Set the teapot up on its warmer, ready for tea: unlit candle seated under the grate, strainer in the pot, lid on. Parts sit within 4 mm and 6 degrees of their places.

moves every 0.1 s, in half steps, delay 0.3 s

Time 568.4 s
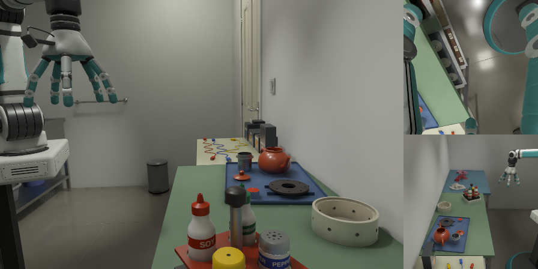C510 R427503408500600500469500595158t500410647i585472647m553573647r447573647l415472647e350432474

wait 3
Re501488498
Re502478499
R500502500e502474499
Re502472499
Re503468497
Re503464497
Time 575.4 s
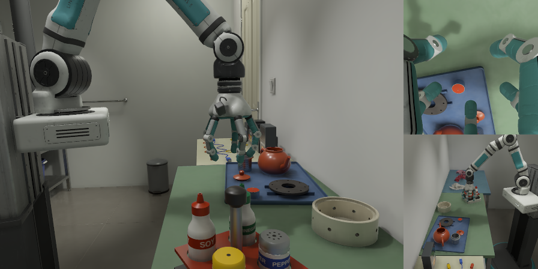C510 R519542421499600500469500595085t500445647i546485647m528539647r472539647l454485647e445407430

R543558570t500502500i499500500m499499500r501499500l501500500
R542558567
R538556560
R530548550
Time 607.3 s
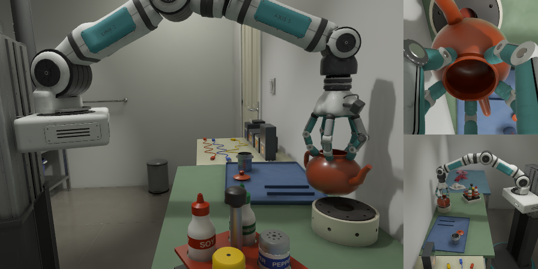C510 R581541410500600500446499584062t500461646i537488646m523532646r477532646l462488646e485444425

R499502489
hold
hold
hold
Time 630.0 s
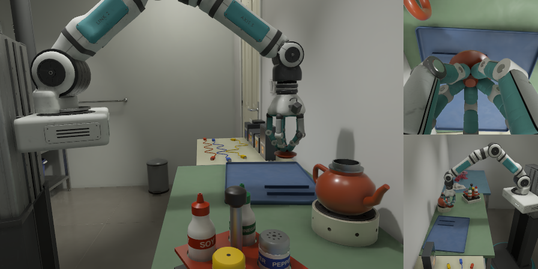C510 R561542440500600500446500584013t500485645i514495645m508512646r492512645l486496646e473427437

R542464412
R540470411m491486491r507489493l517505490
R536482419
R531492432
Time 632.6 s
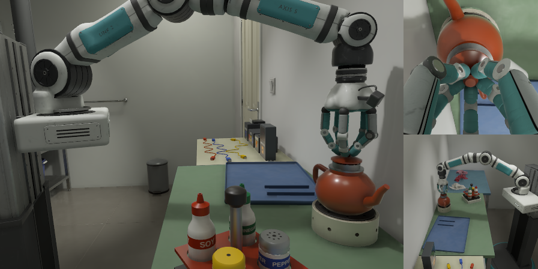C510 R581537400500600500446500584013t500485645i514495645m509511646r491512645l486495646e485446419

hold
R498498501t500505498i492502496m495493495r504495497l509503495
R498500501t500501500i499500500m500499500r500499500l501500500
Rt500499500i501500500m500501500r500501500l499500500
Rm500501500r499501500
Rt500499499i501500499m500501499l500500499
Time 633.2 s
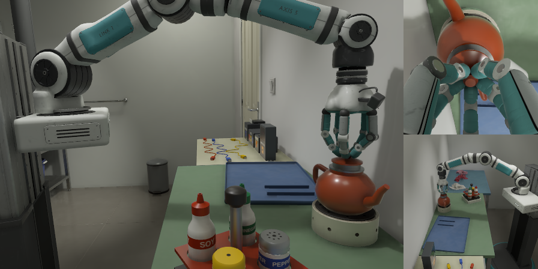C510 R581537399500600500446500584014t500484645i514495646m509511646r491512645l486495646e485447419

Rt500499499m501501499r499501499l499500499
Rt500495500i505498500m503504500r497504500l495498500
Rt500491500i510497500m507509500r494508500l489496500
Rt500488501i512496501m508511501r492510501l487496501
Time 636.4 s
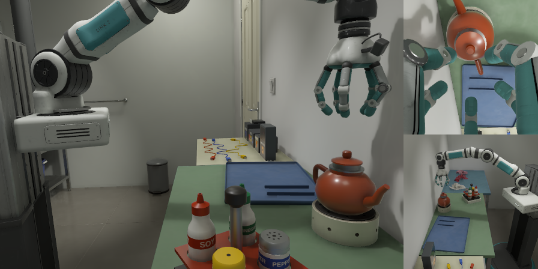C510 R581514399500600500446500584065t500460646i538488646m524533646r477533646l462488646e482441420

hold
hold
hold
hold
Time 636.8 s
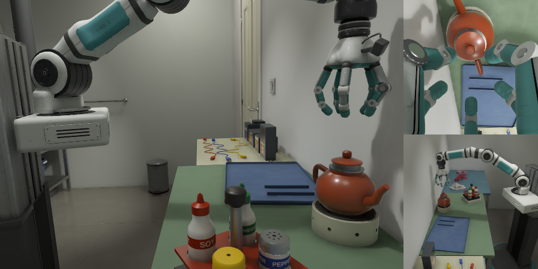C510 R581514399500600500446500584065t500460646i538488646m524533646r477533646l462488646e482441420

done
